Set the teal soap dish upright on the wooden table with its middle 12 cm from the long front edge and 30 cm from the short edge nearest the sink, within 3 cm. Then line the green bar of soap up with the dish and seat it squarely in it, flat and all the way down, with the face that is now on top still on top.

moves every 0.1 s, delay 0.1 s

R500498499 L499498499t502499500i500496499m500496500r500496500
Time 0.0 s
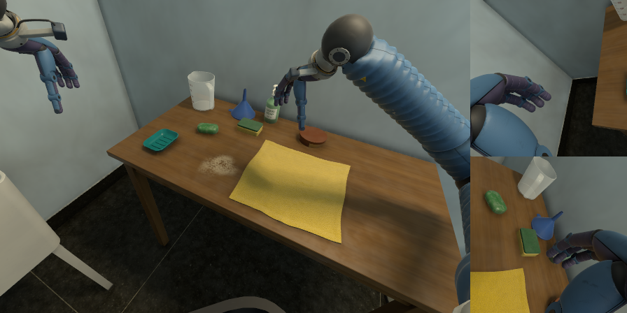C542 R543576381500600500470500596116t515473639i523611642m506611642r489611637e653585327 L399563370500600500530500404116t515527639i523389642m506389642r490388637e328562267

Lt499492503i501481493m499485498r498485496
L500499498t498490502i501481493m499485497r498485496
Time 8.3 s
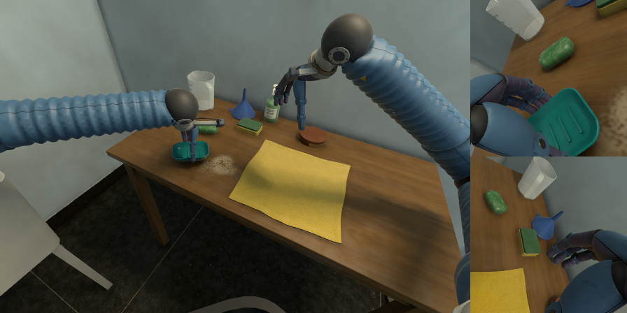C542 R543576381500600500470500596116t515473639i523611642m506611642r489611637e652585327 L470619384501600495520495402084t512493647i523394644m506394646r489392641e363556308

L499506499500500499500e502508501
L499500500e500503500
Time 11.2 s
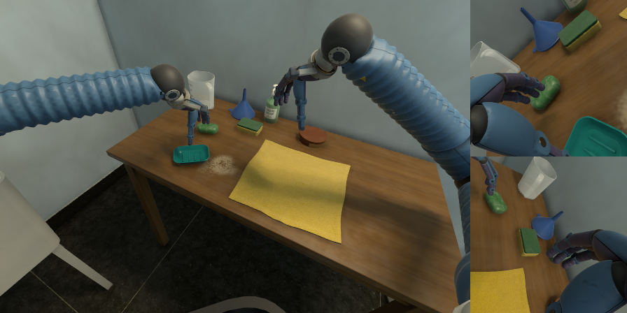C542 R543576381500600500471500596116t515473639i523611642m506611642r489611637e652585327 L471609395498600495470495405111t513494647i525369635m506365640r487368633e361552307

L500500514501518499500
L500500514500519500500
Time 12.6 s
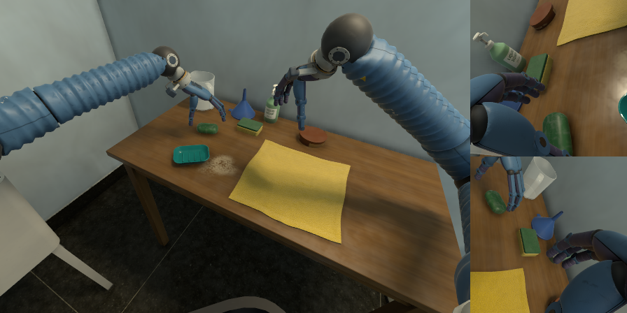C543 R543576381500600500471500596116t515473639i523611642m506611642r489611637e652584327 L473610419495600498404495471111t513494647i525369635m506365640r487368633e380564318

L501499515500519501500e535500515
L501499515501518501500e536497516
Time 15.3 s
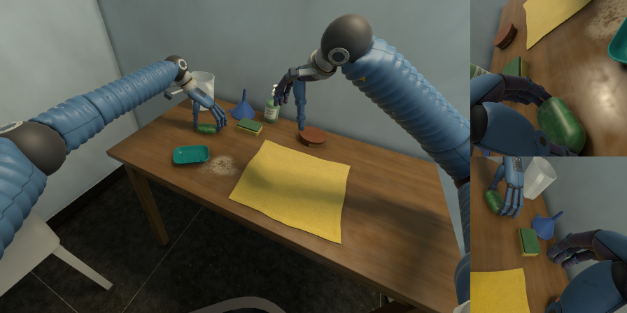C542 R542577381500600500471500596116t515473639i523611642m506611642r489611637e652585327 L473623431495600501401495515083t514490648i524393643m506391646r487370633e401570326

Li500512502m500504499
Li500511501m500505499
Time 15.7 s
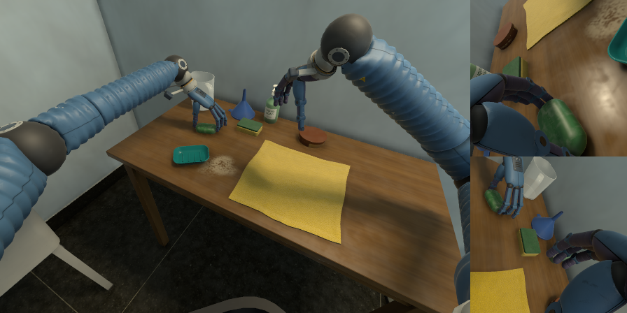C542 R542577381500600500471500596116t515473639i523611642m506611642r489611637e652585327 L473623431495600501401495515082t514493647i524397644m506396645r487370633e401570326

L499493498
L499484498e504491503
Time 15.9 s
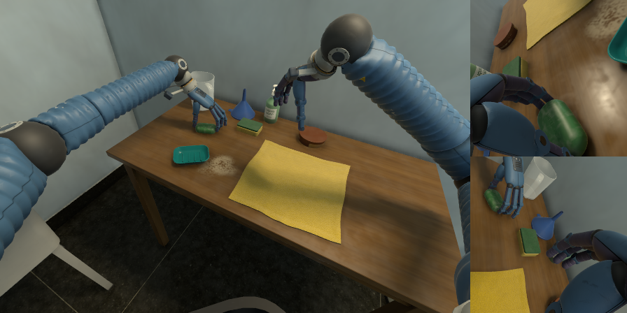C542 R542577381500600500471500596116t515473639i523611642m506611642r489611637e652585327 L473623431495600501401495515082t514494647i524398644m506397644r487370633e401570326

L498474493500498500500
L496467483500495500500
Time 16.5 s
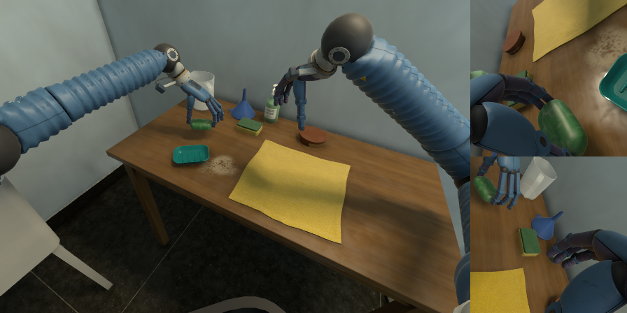C543 R543576380500600500471500596116t515473639i523611642m506611642r489611637e652584327 L470611419494600501400494505082t514494647i524398644m506397644r487370633e385565320

L489498450499489499500e457504473
L490499450499490499500e461503473
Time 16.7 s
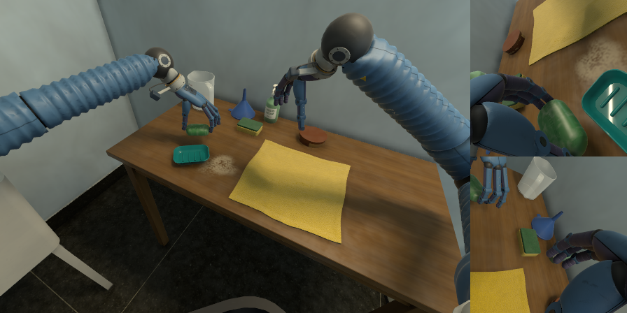C543 R543576381500600500471500596116t515473639i523611642m506611642r489611637e652584327 L468610409494600501400494497082t514494647i524398644m506397644r487370633e374565314

L491501455499492499500e467503475
L492505463499495499500
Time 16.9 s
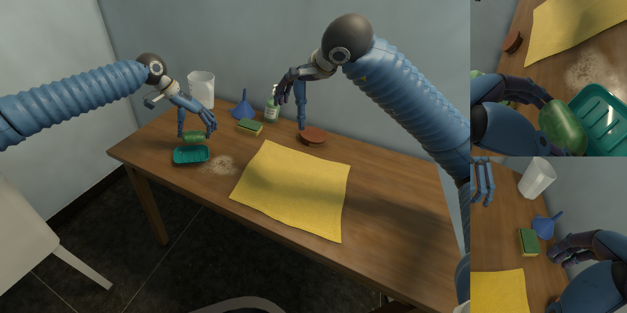C542 R543576381500600500470500596116t515473639i523611642m506611642r489611637e652584327 L466611399494600500401494489082t514494647i524398644m506397644r487370633e365565308

L494509475499497500500
L497512487
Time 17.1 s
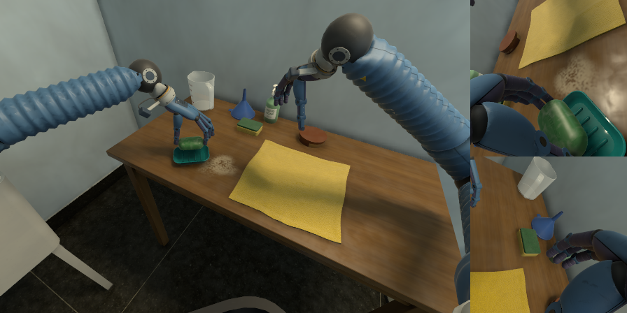C542 R543576381500600500470500596116t515473639i523611642m506611642r489611637e652585327 L464612390495600500401495485082t514494647i524398644m506397644r487370633e359566304

L499510495
hold
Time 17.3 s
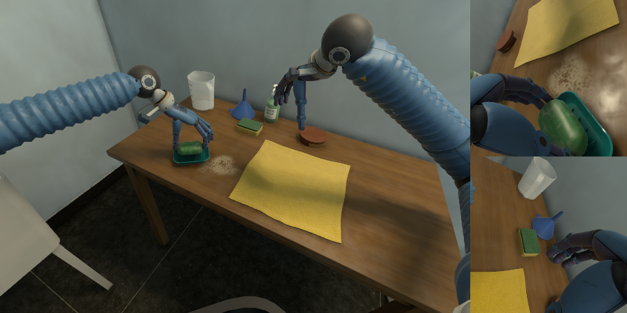C542 R543576381500600500470500596116t515473639i523611642m506611642r489611637e652585327 L464615388494600499401494484082t514494647i524398644m506397644r487370633e357567302

hold
hold
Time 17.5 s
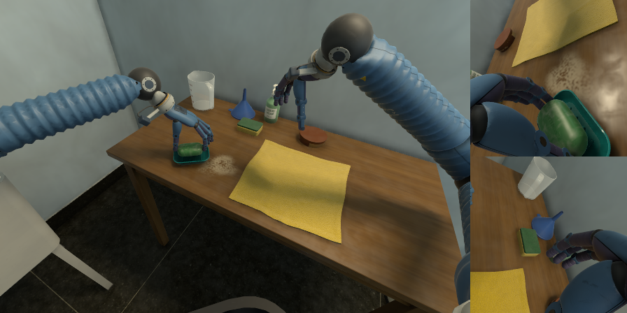C543 R543576381500600500470500596116t515473639i523611642m506611642r489611637e652585327 L464616388494600499401494484082t514494647i524398644m506397644r487370633e357568301

hold
hold
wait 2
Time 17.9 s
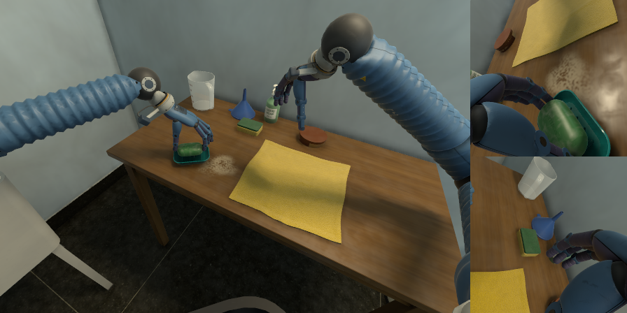C542 R543576381500600500470500596116t515473639i523611642m506611642r489611637e652585327 L464616388494600499401494484082t514494647i524398644m506397644r487370633e357568301

L503502500
L505506500
L504507500
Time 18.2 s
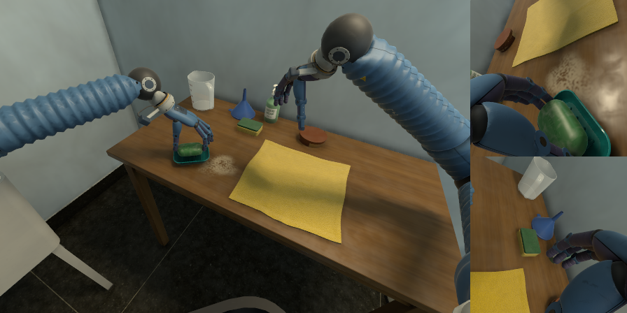C542 R543576381500600500470500596116t515473639i523611642m506611642r489611637e652584327 L464617388494600499401494484082t514494647i524398644m506397644r487370633e357568302

L501506499
L500504498
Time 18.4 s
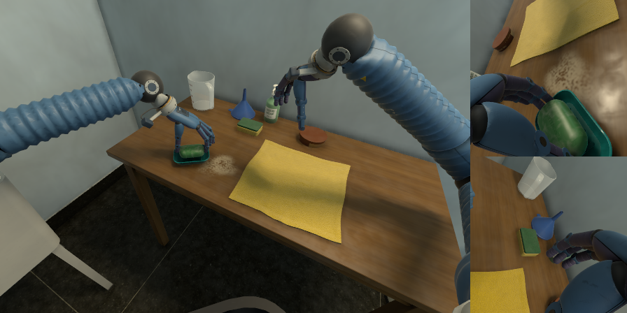C542 R543576381500600500471500596116t515473639i523611642m506611642r489611637e652584327 L465619388494600499401494484082t514494647i524398644m506397644r487370633e358569302

L500503498
hold
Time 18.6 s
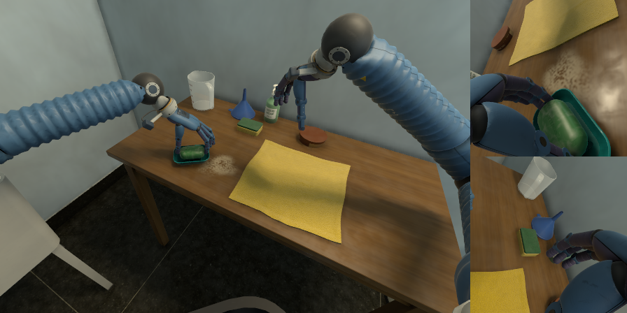C542 R543576381500600500471500596116t515473639i523611642m506611642r489611637e652584327 L465620388494600499401494484082t514494647i524398644m506397644r487370633e358570302

hold
L499499499
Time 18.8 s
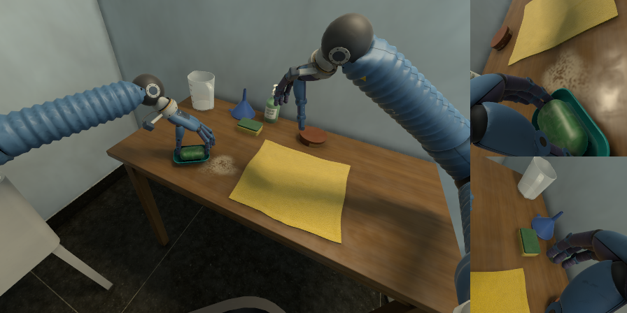C542 R543576381500600500471500596116t515473639i523611642m506611642r489611637e652584327 L465621388494600499401494484082t514494647i524398644m506397644r487370633e358570302

hold
Lt500491501
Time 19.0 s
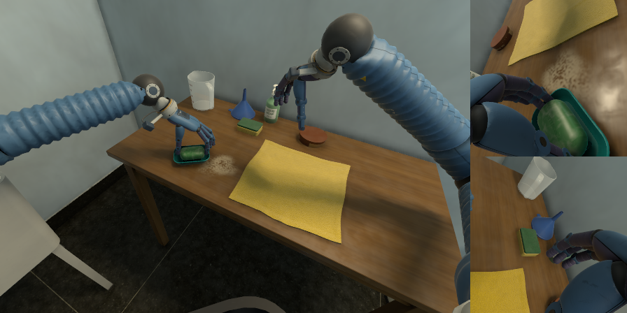C542 R543576381500600500471500596116t515473639i523611642m506611642r489611637e652584327 L465621388494600499401494484082t514494647i524398644m506397644r487370633e358571302

Lt502531492i499498498m500499497r502523505
L500498499t502539488i498494498m500495497r502519504
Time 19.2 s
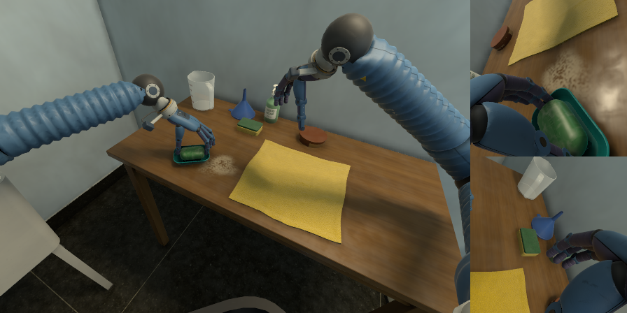C542 R543576381500600500471500596116t515473639i523611642m506611642r489611637e652584327 L465621388494600499401494484082t514494647i524398644m506397644r487370633e358571302

L500495499t502541485i499488498m500491498
L500493499t500513495i500491500m500490500r501500500
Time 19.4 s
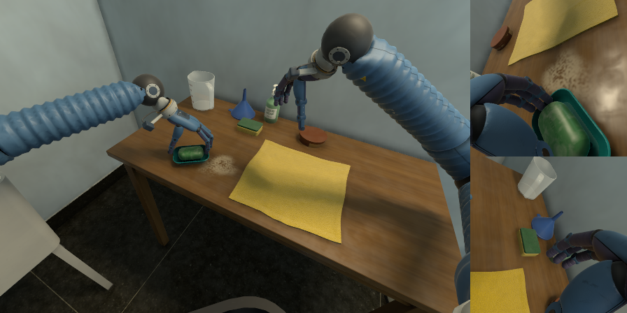C542 R543576381500600500471500596116t515473639i523611642m506611642r489611637e652584327 L465621388494600499401494484116t516526639i523395642m506395641r489389638e358571302

L500489499t500497502i500494500m500495500
L499484499t499491504i500499500m500500501e501492502
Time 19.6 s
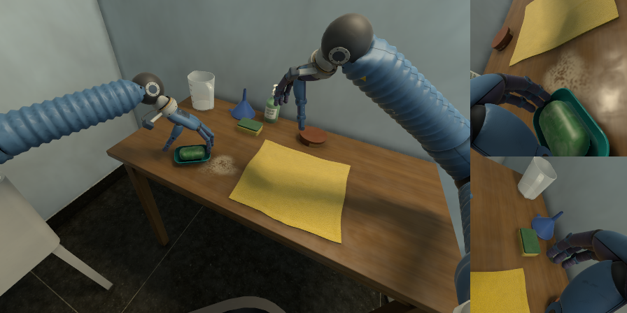C542 R543576381500600500470500596116t515473639i523611642m506611642r489611637e652585327 L465619388494600499401494484116t516533636i523388642m506388642r490389638e358570302

L499478499i500501500e501490502
L499473498i500502500m500501500e501488503
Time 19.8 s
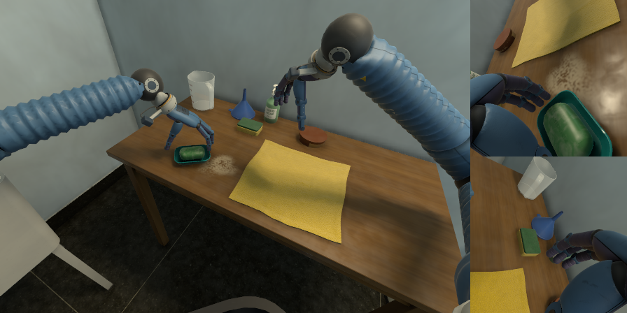C542 R543576381500600500471500596116t515473639i523611642m506611642r489611637e652584327 L465617388494600499401494484116t516528638i523387642m506388642r490388638e358568302

L498468496e499487501
L494463494e497484499
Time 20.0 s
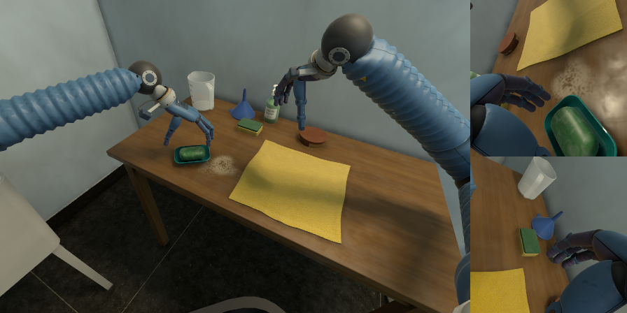C542 R543576381500600500471500596116t515473639i523611642m506611642r489611637e652584327 L465610388494600499401494484116t515527638i523389642m506389642r490388638e357565303

L491460491e494483496
L488465487e491486493
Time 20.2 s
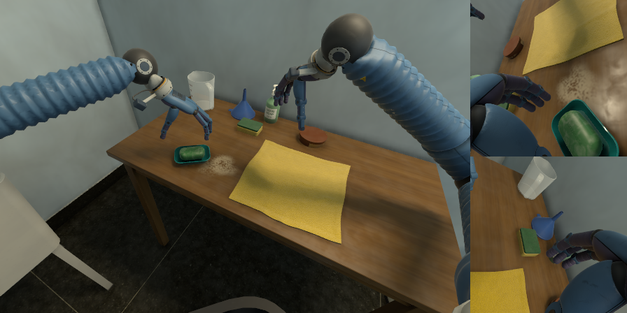C542 R543577381500600500470500596116t515473639i523611642m506611642r489611637e652585327 L464602387494600499401494484116t515527638i523389642m506389642r490388638e356562302

L488472486e491490493
R499498499 L490477489e493493494
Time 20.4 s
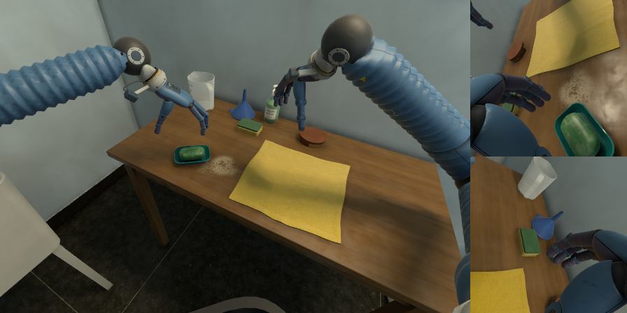C542 R543577381500600500470500596116t515473639i523611642m506611642r489611637e652585327 L461596384494600499401494484116t515527638i523389642m506389642r490388638e354558300

L493486493500500500500e496496497
L496492497
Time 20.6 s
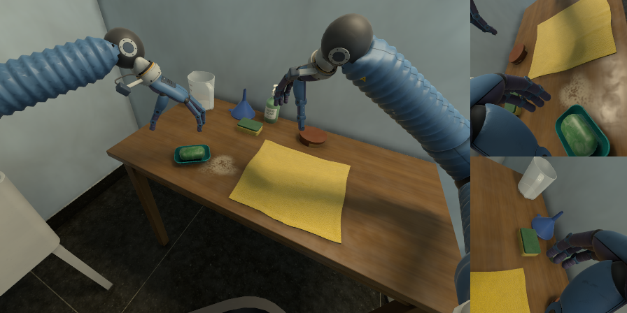C542 R543576381500600500471500596116t515473639i523611642m506611642r489611637e652585327 L460592382494600499401494484116t515527638i523389642m506389642r490388638e352556299

L499498498
hold
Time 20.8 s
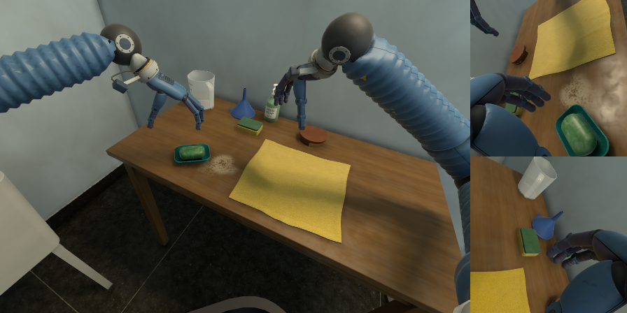C543 R543576381500600500471500596116t515473639i523611642m506611642r489611637e652584327 L459591382494600499401494484116t515527638i523389642m506389642r490388638e351555298

hold
hold
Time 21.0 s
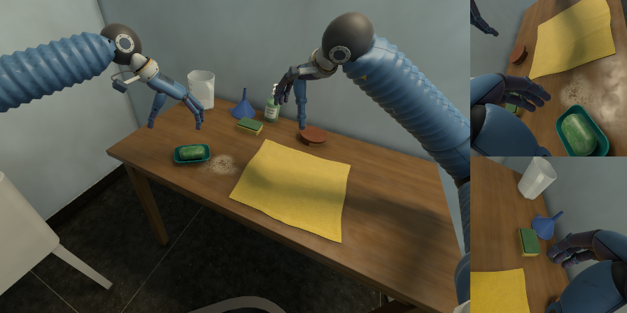C543 R543576381500600500471500596116t515473639i523611642m506611642r489611637e652584327 L459591381494600499401494484116t515527638i523389642m506389642r490388638e351555298

hold
hold
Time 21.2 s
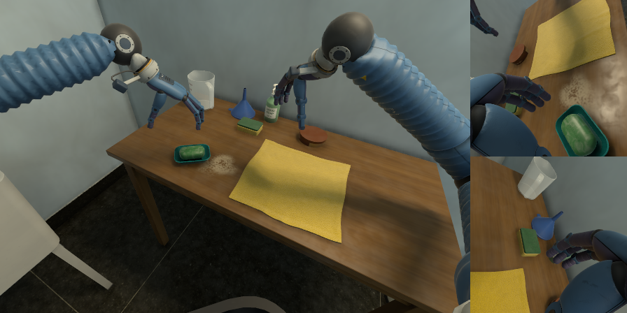C543 R543576381500600500470500596116t515473639i523611642m506611642r489611637e652584327 L459591381494600499401494484116t515527638i523389642m506389642r490388638e351555298

hold
hold
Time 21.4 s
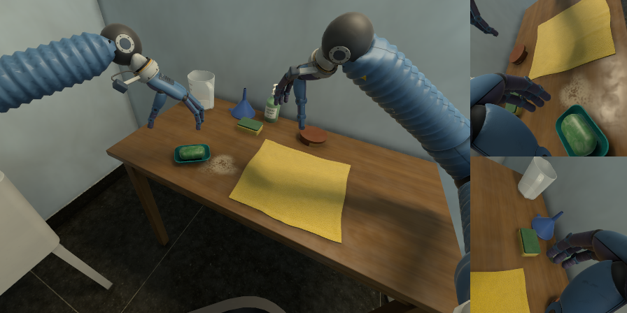C543 R543576381500600500470500596116t515473639i523611642m506611642r489611637e652584327 L459591381494600499401494484116t515527638i523389642m506389642r490388638e351555298

hold
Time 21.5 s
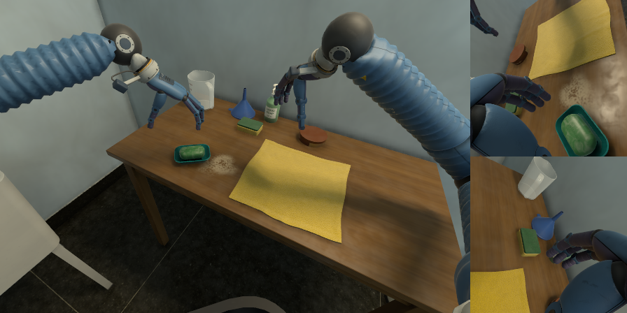C543 R543576381500600500470500596116t515473639i523611642m506611642r489611637e652584327 L459591381494600499401494484116t515527638i523389642m506389642r490388638e351555298

hold
hold
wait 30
done
